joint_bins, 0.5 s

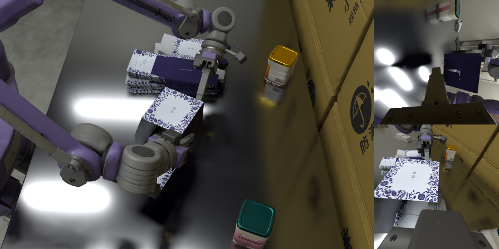R joints 18 20 132 59 74 -88, 488 -154 150, 45 69 -57, 84 -55 0, 1. L joints 0 52 114 56 105 -19, 529 -15 103, -34 -79 -50, -20 -46 87, 0. Torso joints 277. Camera 423 -690 877, 7 62 -78, 100 -10 2

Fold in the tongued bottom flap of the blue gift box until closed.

128 128 128 128 128 128 0 116 104 132 130 118 135 1 128
